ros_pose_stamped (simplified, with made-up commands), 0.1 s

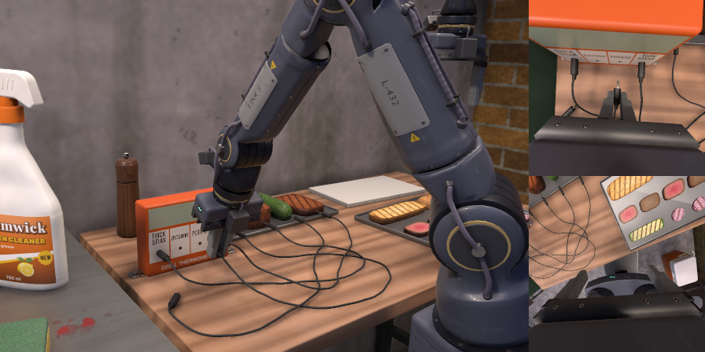R 378 17 326, 0 0 -100, 0 -100 0, 110. L 397 462 59, 37 12 -92, 28 -96 0, 11. Camera -410 639 412, 92 -30 -25, -30 -95 2
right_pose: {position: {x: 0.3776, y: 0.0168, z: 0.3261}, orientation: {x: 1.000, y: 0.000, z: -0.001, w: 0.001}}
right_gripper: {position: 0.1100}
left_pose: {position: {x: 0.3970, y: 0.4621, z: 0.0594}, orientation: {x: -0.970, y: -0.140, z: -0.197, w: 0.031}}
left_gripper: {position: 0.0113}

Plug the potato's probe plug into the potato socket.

right_pose: {position: {x: 0.3774, y: 0.0170, z: 0.3261}, orientation: {x: 1.000, y: 0.000, z: -0.001, w: 0.000}}
left_pose: {position: {x: 0.4180, y: 0.4666, z: 0.0567}, orientation: {x: -0.967, y: -0.155, z: -0.199, w: 0.032}}
left_gripper: {position: 0.0000}
